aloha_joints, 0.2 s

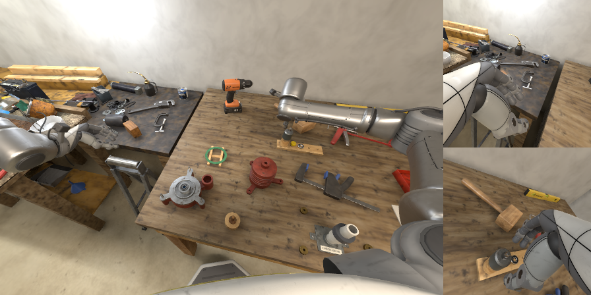R joints 56 64 -67 102 45 -93 114, 677 -417 184, -1 1 -100, 48 -88 -1, 58, tips 13 14 134, 26 88 135, 7 88 135, -11 43 71. L joints 31 90 -38 117 -121 34 -89, 580 321 266, 27 -58 -77, -91 -42 0, 34, tips 14 -26 134, 26 -76 135, 7 -76 136, -11 -43 71. Torso joints 893. Base. Camera 133 -10 689, 65 -9 -76, -14 -99 0
[0.542, 1.575, -0.666, 2.040, -2.110, 0.594, -1.545, 0.33, 0.014, -0.026, 0.134, 0.026, -0.076, 0.135, 0.007, -0.076, 0.136, -0.011, -0.043, 0.071, 0.976, 1.114, -1.163, 1.787, 0.777, -1.629, 1.984, 0.56, 0.013, 0.014, 0.134, 0.026, 0.088, 0.135, 0.007, 0.088, 0.135, -0.011, 0.043, 0.071, 0.893, 0.000, 0.000, 0.000]

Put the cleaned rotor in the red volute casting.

[0.543, 1.577, -0.666, 2.041, -2.106, 0.594, -1.546, 0.32, 0.014, -0.026, 0.134, 0.026, -0.076, 0.136, 0.007, -0.076, 0.136, -0.011, -0.044, 0.070, 0.971, 1.103, -1.168, 1.714, 0.767, -1.610, 1.987, 0.56, 0.013, 0.014, 0.135, 0.026, 0.088, 0.135, 0.007, 0.088, 0.135, -0.011, 0.043, 0.071, 0.893, 0.000, 0.000, 0.000]
